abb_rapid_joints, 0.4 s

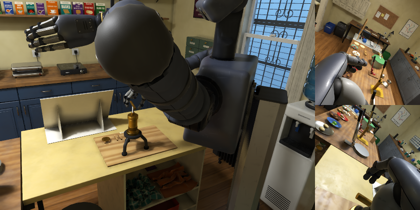R joints 94 71 -113 123 63 -17 20, 489 -175 289, 23 25 -94, 64 69 34, 52, tips 15 13 124, 23 80 125, 6 80 125, -10 41 64, -21 39 59. L joints 5 122 40 140 -112 90 -18, 434 308 681, 92 -14 -37, -19 -98 -9, 96, tips 15 12 123, 21 -106 124, 4 -106 125, -13 -107 122, -28 -104 102. Torso joints 889. Base. Camera -84 744 760, 39 -83 -39, -89 -45 4
T_ROB_R: MoveAbsJ [94.2,70.8,-113.3,122.9,63.3,-17.3,19.5], vmax, fine, tool0;
T_ROB_R: g_MoveTo 51.8;
T_ROB_R: Set_thumb [14.8,13.2,124.4];
T_ROB_R: Set_index [23.2,79.7,125.1];
T_ROB_R: Set_middle [6.2,80.3,125.4];
T_ROB_R: Set_ring [-9.7,40.9,64.3];
T_ROB_R: Set_little [-21.4,39.2,58.9];
T_ROB_L: MoveAbsJ [5.4,121.7,40.2,139.9,-111.7,89.9,-17.7], vmax, fine, tool0;
T_ROB_L: g_MoveTo 96.0;
T_ROB_L: Set_thumb [15.0,12.0,123.1];
T_ROB_L: Set_index [21.1,-105.6,124.2];
T_ROB_L: Set_middle [4.0,-106.2,125.3];
T_ROB_L: Set_ring [-12.6,-106.9,121.5];
T_ROB_L: Set_little [-28.1,-104.4,102.2];
Set_torso [889.4];
Set_base [0.0,0.0,0.0];

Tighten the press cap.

T_ROB_R: MoveAbsJ [93.3,63.4,-111.4,117.7,58.0,-17.6,28.1], vmax, fine, tool0;
T_ROB_R: Set_thumb [14.9,13.3,124.4];
T_ROB_R: Set_index [23.1,79.7,125.0];
T_ROB_R: Set_middle [6.2,80.4,125.4];
T_ROB_R: Set_ring [-9.7,40.5,65.7];
T_ROB_R: Set_little [-21.1,39.2,59.1];
T_ROB_L: MoveAbsJ [5.4,121.7,40.3,139.9,-111.7,89.9,-17.6], vmax, fine, tool0;
Set_base [0.3,0.0,0.0];
